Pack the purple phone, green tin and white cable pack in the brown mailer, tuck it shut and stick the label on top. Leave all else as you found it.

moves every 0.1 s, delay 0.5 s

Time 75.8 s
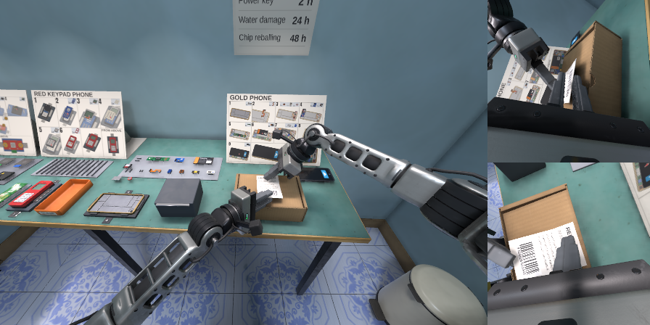C538 R520604359442581510516500599000e588557291 L520600336576520562498596471013e429604252 E503539

L498520493e504501483
R500503499 L500516503e502500498
R499504492 L500510506
R499504485
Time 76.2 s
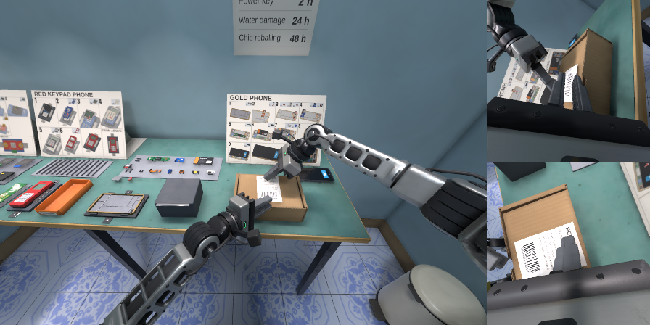C538 R520604359442581510516500599000e588557291 L519601329576520562498596471013e430606245 E503539

R499504480
R499504479
R498504478
R498504478
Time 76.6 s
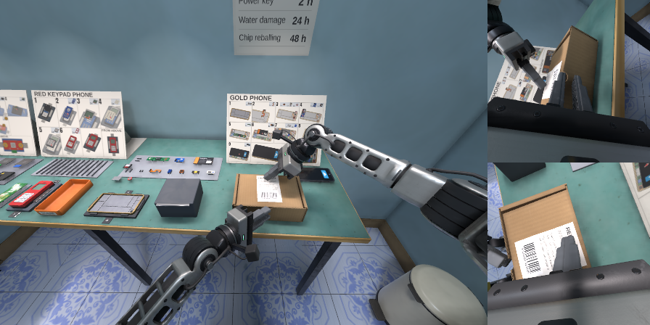C538 R520604358442581510516499599000e588557291 L518608327576520562498596471013e431606237 E503539

R499504478
R499504479
R499504479
R499504479
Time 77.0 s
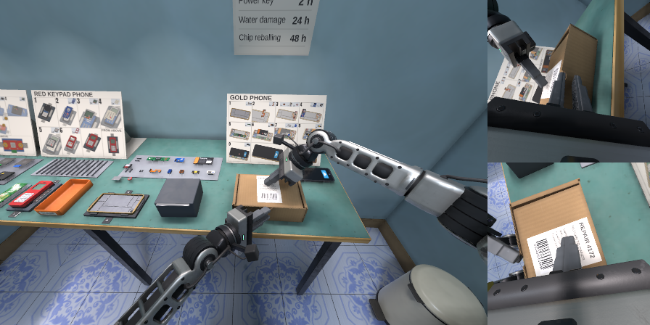C538 R520604351442581511517499599000e593558288 L518609327576520562498596471013e430606238 E503539

R499504479e510497493
R498504480e508498494
R499504487
hold
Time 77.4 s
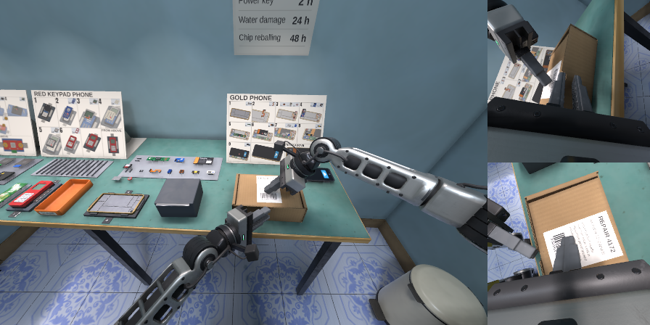C538 R519604343442581511517499599000e598559284 L518609327576520562498596471013e430606238 E503539

hold
hold
R500493497 L492494495
R503483498499499500516 L483487491500500500511
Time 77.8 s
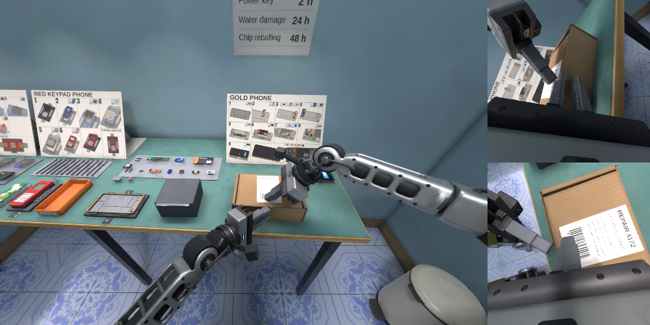C538 R518605336442581511516499599000e602558281 L518609327576520562498596471013e431606238 E503539

R516474502500500500500 L474482501
R530475503500500500532 L468478515500500500510
R538479504 L465476523
R541482504500500500517 L464475524500500500511
R542484504 L463475524
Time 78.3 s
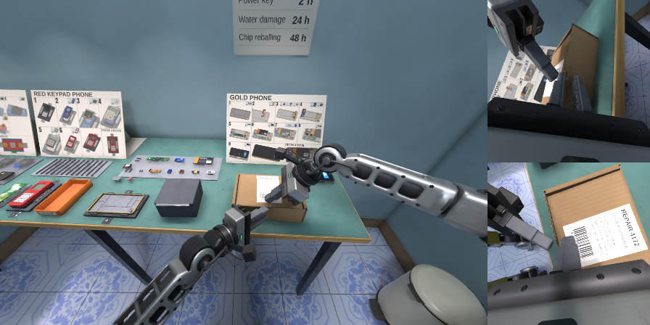C538 R518603335442581510516500599000e603558280 L516607326576520562498596471016e429606237 E503539

R539485504499500500509 L464476524500500500510
R531487504 L464476524
R522491503 L466477523500500500505e474479517
R512496501 L472481518e482483512
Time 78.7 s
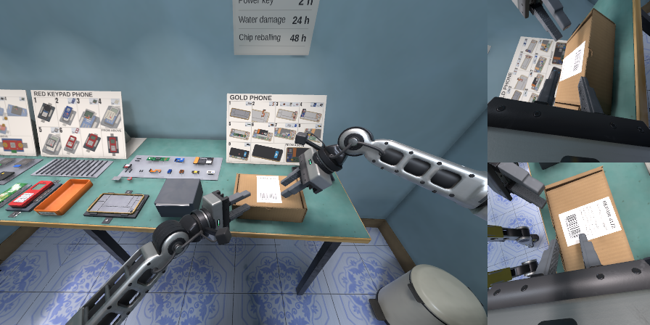C538 R532593336442581510516500599048e609553276 L502597332576521562498596471046e418603242 E503539

L480487513
R500500500 L489493507
hold
hold
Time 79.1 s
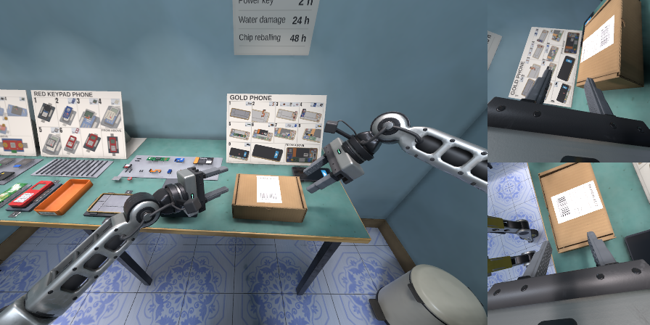C538 R547587337442581509516500599060e615549270 L486586343575521562498596471061e404594252 E503539

hold
hold
hold
R499500500
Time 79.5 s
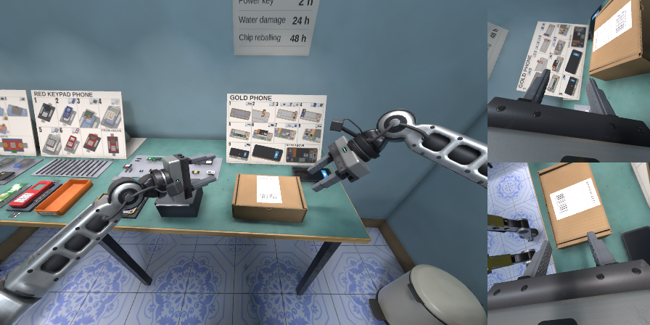C538 R549586337442581509516500599060e616548269 L479582347576521562498596471061e398588256 E503539

hold
hold
hold
hold
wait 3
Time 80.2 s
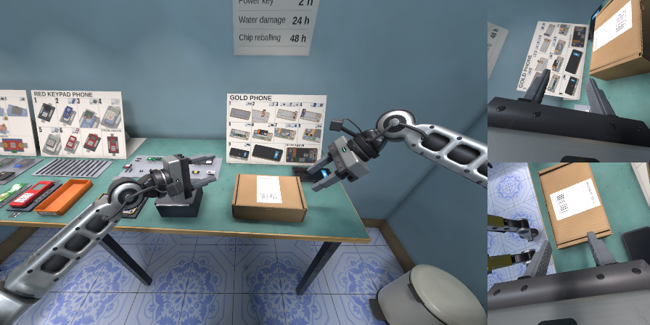C538 R549586337442581509516500599060e615548270 L479582347576520562498596471061e398588255 E503539

hold
hold
hold
hold
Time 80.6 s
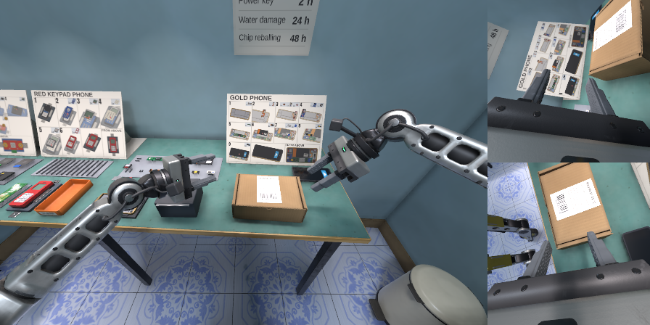C538 R549586337442581509516500599060e615548270 L479582347576521562498596471061e398588255 E503539

hold
hold
hold
hold
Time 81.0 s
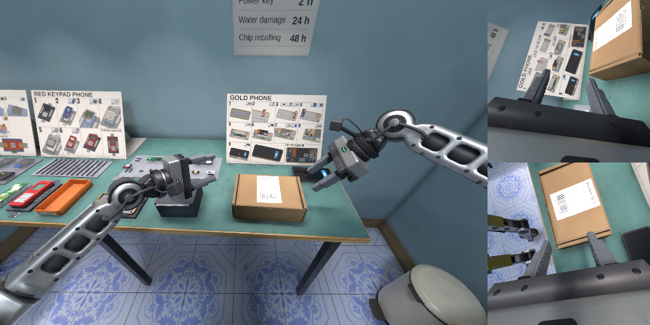C538 R549586337442581509516500599060e615548270 L479582347576521562498596471061e398588255 E503539

done
